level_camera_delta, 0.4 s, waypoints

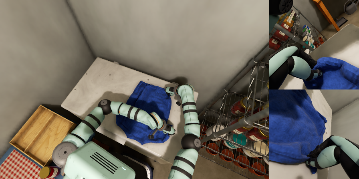R 171 916 446, 10 99 11, -80 2 60, 0, tips 13 31 105, 19 41 105, 4 38 105. L 132 906 174, 2 100 0, -98 2 21, 0, tips 13 -29 105, 17 -42 105, 7 -42 107. Base. Camera 966, -7 88 48, 100 8 0

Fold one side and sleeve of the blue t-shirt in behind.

R491480503500499492500t502523491i497487494m500494496 L479461507498503495499t502478491i499512494m497510495 B500500500
